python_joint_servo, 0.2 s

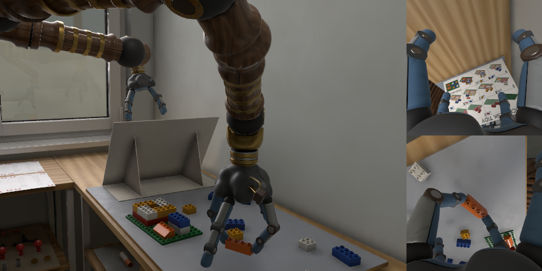R joints 70 92 -121 116 77 -61 -65, 538 -409 87, 1 0 -100, -41 91 0, 57, tips 0 -37 178, 139 0 163, 0 39 178, -140 0 162. L joints -5 80 84 78 -69 -104 132, 725 553 254, 10 -23 -97, 92 38 1, 195, tips 0 110 179, 110 0 179, 0 -110 179, -110 0 179. Torso joints 365. Base. Camera 33 -1056 469, 52 84 -18, 85 -52 2
right.servo_j([1.225, 1.613, -2.116, 2.031, 1.341, -1.060, -1.142])
right.gripper.move(0.057)
right.move_thumb(0.000, -0.037, 0.178)
right.move_index(0.139, 0.000, 0.163)
right.move_middle(0.000, 0.039, 0.178)
right.move_ring(-0.140, 0.000, 0.162)
left.servo_j([-0.095, 1.405, 1.472, 1.364, -1.211, -1.817, 2.307])
left.gripper.move(0.195)
left.move_thumb(0.000, 0.110, 0.179)
left.move_index(0.110, 0.000, 0.179)
left.move_middle(0.000, -0.110, 0.179)
left.move_ring(-0.110, 0.000, 0.179)
torso.move(0.365)
base.move(0.000, 0.000, 0.000)

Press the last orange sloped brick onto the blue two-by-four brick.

right.servo_j([1.167, 1.624, -2.066, 2.109, 1.346, -1.122, -0.948])
right.gripper.move(0.042)
right.move_thumb(0.000, -0.015, 0.167)
right.move_index(0.132, 0.000, 0.168)
right.move_middle(0.000, 0.007, 0.162)
right.move_ring(-0.132, 0.000, 0.168)
left.servo_j([-0.095, 1.402, 1.480, 1.360, -1.211, -1.807, 2.307])
torso.move(0.370)
